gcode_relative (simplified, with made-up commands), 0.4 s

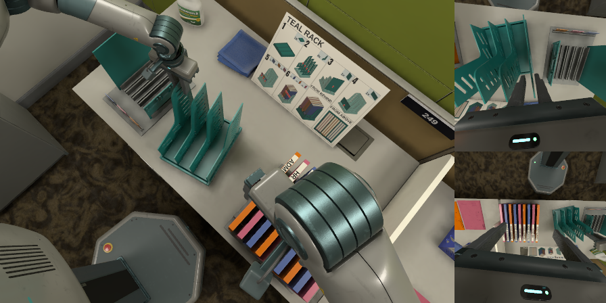R 490 -180 608, 0 0 -100, 0 100 0, 128. L 591 305 250, 0 -1 -100, -36 93 -1, 25. Camera 413 -141 1139, 17 21 -96, 77 -63 0

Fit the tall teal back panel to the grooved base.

T2 G91 G1 X-4.2 Y21.9 Z43.1 A0.4 B0.1 C-1.0 S24.5
